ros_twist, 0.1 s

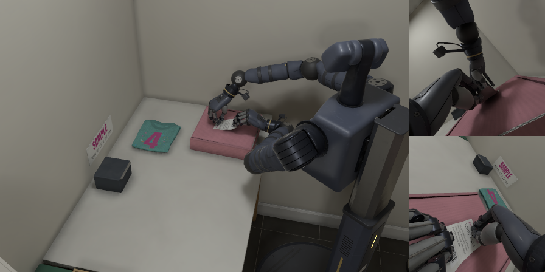R 644 -5 82, 0 0 -100, 31 95 0, 0, tips 14 42 123, 21 51 126, 4 50 125, -12 51 121, -28 53 109. L 572 -49 104, 73 44 -52, -46 -25 -85, 0, tips 16 -39 124, 22 -50 125, 4 -49 125, -12 -47 122, -28 -49 110. Base. Camera -474 1068 1264, 58 -51 -63, -66 -75 0

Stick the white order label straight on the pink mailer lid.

right_twist: {linear: {x: 0.000, y: 0.000, z: -0.010}, angular: {x: 0.00, y: 0.00, z: 0.00}}
right_gripper: {position: 0.000}
right_thumb: {thumb_x: 0.000, thumb_y: 0.000, thumb_z: 0.000}
right_index: {index_x: 0.000, index_y: 0.000, index_z: 0.000}
right_middle: {middle_x: 0.000, middle_y: 0.000, middle_z: 0.000}
right_ring: {ring_x: 0.000, ring_y: 0.000, ring_z: 0.000}
right_little: {little_x: 0.000, little_y: 0.000, little_z: 0.000}
left_twist: {linear: {x: 0.000, y: 0.000, z: 0.000}, angular: {x: 0.00, y: 0.00, z: 0.00}}
left_gripper: {position: 0.000}
left_thumb: {thumb_x: 0.000, thumb_y: 0.000, thumb_z: 0.000}
left_index: {index_x: 0.000, index_y: 0.000, index_z: 0.000}
left_middle: {middle_x: 0.000, middle_y: 0.000, middle_z: 0.000}
left_ring: {ring_x: 0.000, ring_y: 0.000, ring_z: 0.000}
left_little: {little_x: 0.000, little_y: 0.000, little_z: 0.000}
cmd_vel: {linear: {x: 0.000, y: 0.000}, angular: {z: 0.00}}
